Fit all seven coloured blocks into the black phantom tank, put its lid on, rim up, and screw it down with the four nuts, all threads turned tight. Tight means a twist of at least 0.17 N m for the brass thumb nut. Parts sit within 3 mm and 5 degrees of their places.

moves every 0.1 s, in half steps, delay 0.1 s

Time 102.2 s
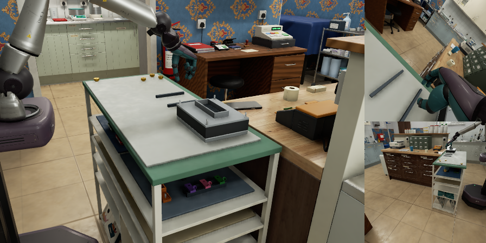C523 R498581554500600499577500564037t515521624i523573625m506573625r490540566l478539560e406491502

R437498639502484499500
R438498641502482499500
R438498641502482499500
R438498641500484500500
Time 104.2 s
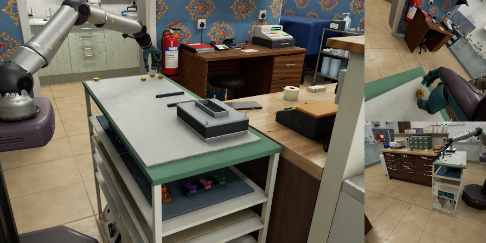C523 R460597645500600500549500587038t515520624i523573625m506573625r490540566l478539560e403522547

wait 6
R500496496
hold
hold
hold
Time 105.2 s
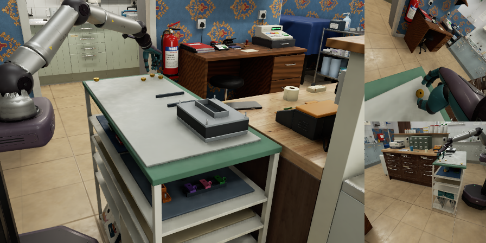C523 R460596644500600500549500587038t515520624i523573625m506573625r490540566l478539560e403521547

R504512498
R508526498
R510536497499500498500
R505536497
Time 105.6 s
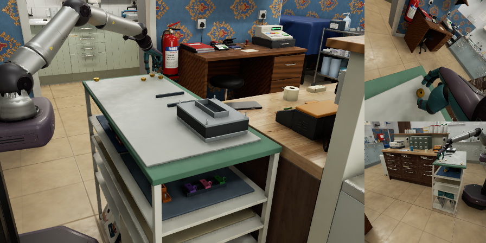C523 R461600644500600500549500587038t515520624i523573625m506573625r490540566l478539560e404523547

R501524497
R498510496
hold
Rt500506500i500494500m500495500
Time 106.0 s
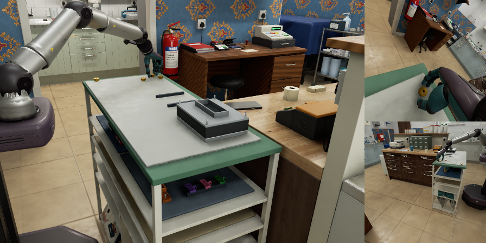C523 R462603644500600500549500587037t515521624i523573625m506573625r490540566l478539560e404524548

Rt500512500i500488500m500489500
Rm500489500
Rt500504500i500494500m500496500
Rt500499500i500498499m500499500
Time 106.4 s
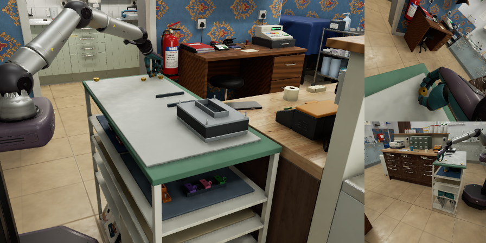C523 R462603644501600500549500587020t515529625i524563626m506563625r490540566l478539560e404524548

Rt502516495i499490497m500494497r500500499l501500499
Rt504533486i497483493m500485493r500500497l501500497
Rt505539482i497480492m499483492
Ri497479492m499483492r500500497l501500497
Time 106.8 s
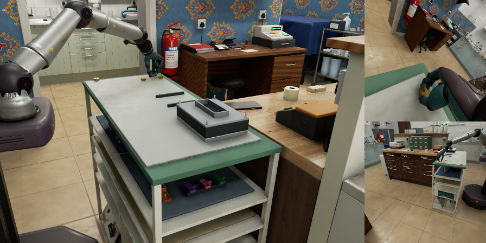C523 R462603644501600500549500587016t515532624i524562625m506562624r490540564l479539557e404524548

Rr500500497l501500498
Rt504532485i496481493m500485493l500500498
Rt503526489i495485494m501488495r500500497l500500498
Rt503523491i495486495m501489496l500500498
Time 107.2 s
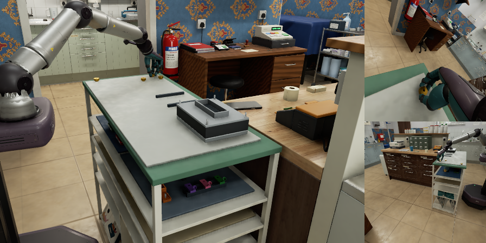C523 R462603644501600500549500587015t515532624i525562626m505562624r490540561l479539555e404524548

Rt503521492i496487495m501490496r500501497l500501498
R499492498t503519493m500491496l500501498
R499462498t503518494i498488496r500501498
R500426496r500501498l500501499
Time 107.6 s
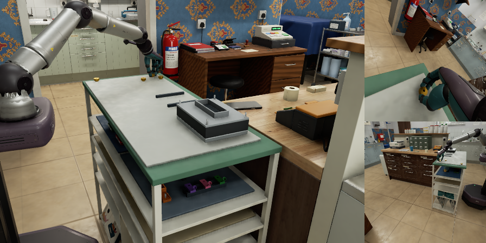C523 R462600644500600499549500587016t516531624i524562626m506562624r490541557l479540552e404524548

R501394490t502522492i498487495m500490496l500501499
R507388480500498500500t502524491i498486495r499501499
R526406447500492500500t502526490i497485494m499489495r499502499l500501499
R548434412500486500500t503527489i497484494m499488495
